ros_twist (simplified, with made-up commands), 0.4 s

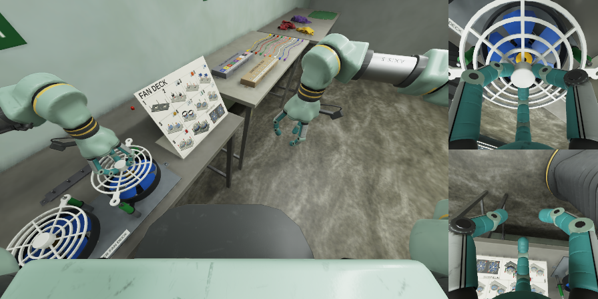R 461 -223 208, 0 0 -100, -59 81 0, 50, tips 0 -33 147, 29 17 147, -29 16 147. L 362 337 175, 0 0 -100, 74 67 0, 29, tips 0 22 145, 20 -11 145, -20 -11 146. Base. Head 0 52. Camera 101 1 584, 62 0 -79, 0 -100 0

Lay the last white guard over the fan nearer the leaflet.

right_twist: {linear: {x: 0.000, y: 0.000, z: 0.000}, angular: {x: 0.00, y: 0.00, z: 0.00}}
right_gripper: {position: 0.050}
right_thumb: {thumb_x: 0.000, thumb_y: 0.000, thumb_z: 0.000}
right_index: {index_x: 0.000, index_y: 0.000, index_z: 0.000}
right_middle: {middle_x: 0.000, middle_y: 0.000, middle_z: 0.000}
left_twist: {linear: {x: 0.001, y: 0.000, z: -0.009}, angular: {x: 0.00, y: 0.00, z: 0.00}}
left_gripper: {position: 0.014}
left_thumb: {thumb_x: 0.000, thumb_y: 0.000, thumb_z: 0.000}
left_index: {index_x: 0.000, index_y: 0.000, index_z: 0.000}
left_middle: {middle_x: 0.000, middle_y: 0.000, middle_z: 0.000}
cmd_vel: {linear: {x: 0.000, y: 0.000}, angular: {z: 0.000}}
head: {pan: 0.00, tilt: 0.00}
